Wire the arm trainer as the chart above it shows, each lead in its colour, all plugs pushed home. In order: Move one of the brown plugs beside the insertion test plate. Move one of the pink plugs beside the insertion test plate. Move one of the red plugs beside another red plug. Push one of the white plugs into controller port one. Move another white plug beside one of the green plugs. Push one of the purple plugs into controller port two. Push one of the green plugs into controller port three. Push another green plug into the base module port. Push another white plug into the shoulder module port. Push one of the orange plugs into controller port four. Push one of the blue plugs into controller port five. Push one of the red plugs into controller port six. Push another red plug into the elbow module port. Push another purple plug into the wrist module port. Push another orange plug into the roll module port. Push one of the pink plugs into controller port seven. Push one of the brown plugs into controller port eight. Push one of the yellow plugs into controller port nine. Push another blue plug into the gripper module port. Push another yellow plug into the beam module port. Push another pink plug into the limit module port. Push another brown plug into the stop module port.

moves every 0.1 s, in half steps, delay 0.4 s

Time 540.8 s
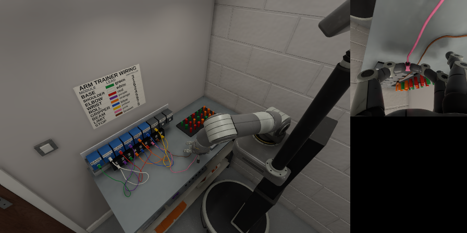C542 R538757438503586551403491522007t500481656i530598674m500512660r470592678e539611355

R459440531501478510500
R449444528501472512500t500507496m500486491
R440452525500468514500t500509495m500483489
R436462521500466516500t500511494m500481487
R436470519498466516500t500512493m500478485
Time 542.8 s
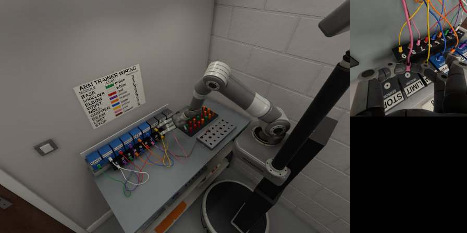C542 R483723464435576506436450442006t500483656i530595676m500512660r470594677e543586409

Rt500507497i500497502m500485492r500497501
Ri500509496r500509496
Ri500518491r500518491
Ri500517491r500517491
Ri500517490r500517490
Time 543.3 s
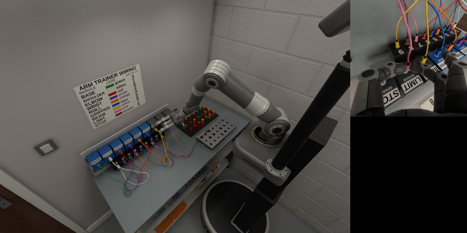C542 R480722467434575503438448441006t500483656i530591678m500512661r470591678e543586414

Ri500516488r500516489
Ri500515488r500515488
Ri500511491r500511491
hold
hold
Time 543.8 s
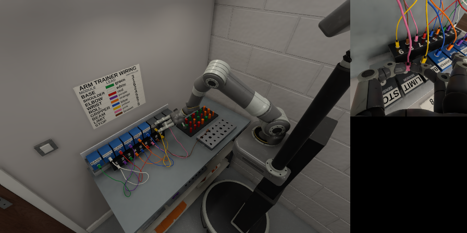C542 R480722467434575503438448441007t500482657i530613666m500512661r470613666e543587414

hold
R495506507500500498500
R487512513498502496500
R482514518
R484514518498502498500
R487508513
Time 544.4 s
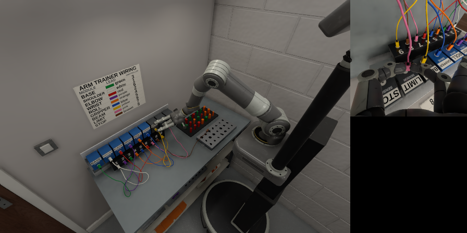C542 R480722467434575503438448441007t500482657i530627655m500512661r470627655e543587414

R489502511
R491500509
R491500509
hold
R494500505
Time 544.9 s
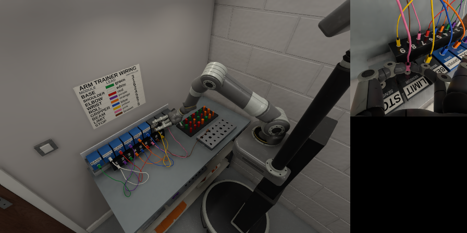C542 R476725471436577503436448443007t500482657i530627655m500512661r470627655e541590417

hold
hold
hold
hold
Rt500502500i500497503m500493497r500497503
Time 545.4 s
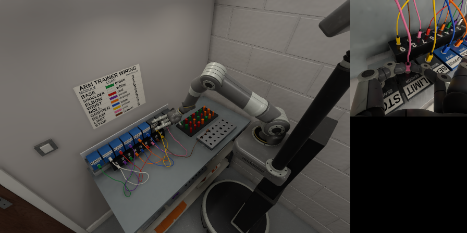C542 R475725472436577503436448443007t500482656i530627655m500512661r470627655e541591418

R496502502t500507498i500494506m500487493r500494506
Rt500512495i500491508m500479487r500492507
Rt500515492i500491507m500474482r500492507
Rt500516491i500492506m500472480r500492506
Rt500517491i500492506m500471479r500492506
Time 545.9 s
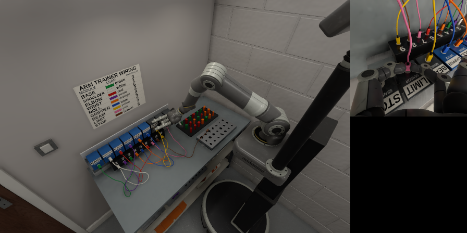C542 R475725472436577503436448443007t500482657i530625657m500512661r470625657e541591418

R496500504i500492505r500492506
R495500507t500517490i500492505r500492505
R491500509i500493504r500492505
R487502511500500498500i500492504r500493505
R486502516i500493504r500492505
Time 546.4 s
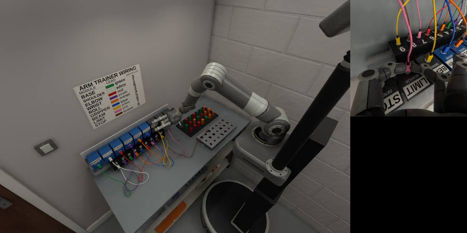C542 R475725472436576503436448443006t500483657i530612667m500512661r470615665e541591418

R482502516i500494503
R482502518i500495502
R484502516
Ri500497501
R483502514
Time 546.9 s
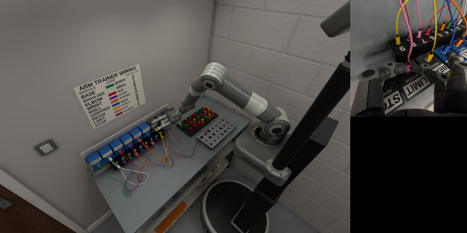C542 R474725473435576502437448443006t500483656i530600674m500512661r470614666e541592419

R489502509
R494502505e495502489
R494502503e495502489
hold
hold
